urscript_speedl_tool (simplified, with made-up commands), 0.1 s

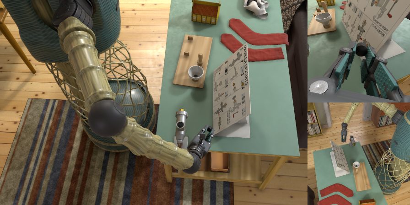R 127 1359 627, 39 46 80, 78 30 -55, 20. Base. Camera 1489, -8 86 51, 100 9 0

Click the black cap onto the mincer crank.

speedl(in_tool([-0.134, 0.005, -0.240, 0.37, 0.25, -0.35]), a=5)
rq_move(255)
set_base([0.000, 0.000, 0.00])
